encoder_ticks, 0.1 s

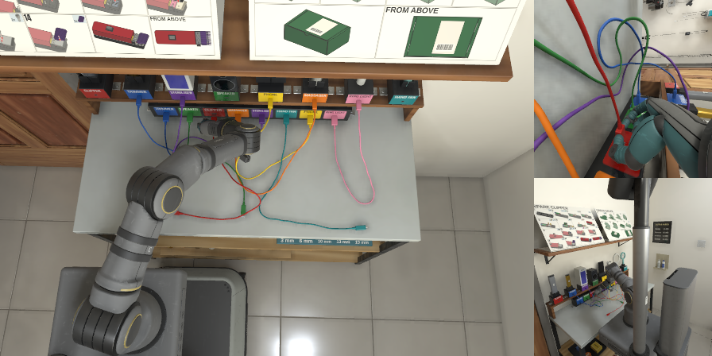R joints 17 69 -21 68 -93 -69 -3, 603 -139 29, 66 2 -75, -2 100 1, 6, tips 15 26 90, 15 51 92, 6 38 53. Torso joints 578. Base. Camera 95 -307 1145, 29 1 -96, 2 -100 0
2239,2831,1805,2826,987,1263,2010,6,15,26,90,15,51,92,6,38,53,578,0,0,2048

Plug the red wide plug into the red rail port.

2239,2833,1804,2821,986,1263,2014,0,15,36,85,17,41,87,6,38,53,578,0,0,2048
